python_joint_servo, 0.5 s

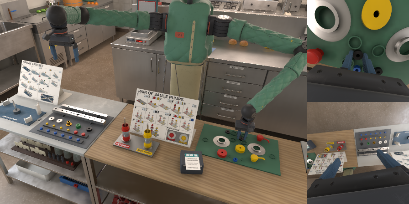R joints 107 56 -92 78 97 -103 23, 863 -515 585, 0 0 -100, 0 -100 0, 110. L joints 82 69 -122 111 70 -54 49, 584 455 24, 0 0 -100, 0 -100 0, 29. Torso joints 780. Base. Camera 1820 171 1044, -81 -20 -55, -24 97 0
right.servo_j([1.863, 0.979, -1.614, 1.369, 1.688, -1.792, 0.399])
right.gripper.move(0.110)
left.servo_j([1.426, 1.200, -2.133, 1.934, 1.220, -0.946, 0.862])
left.gripper.move(0.029)
torso.move(0.780)
base.move(0.000, 0.000, 0.000)

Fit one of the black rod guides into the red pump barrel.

right.servo_j([1.862, 0.980, -1.614, 1.371, 1.688, -1.791, 0.400])
left.servo_j([1.527, 1.270, -2.105, 2.025, 1.277, -1.060, 0.833])
left.gripper.move(0.019)
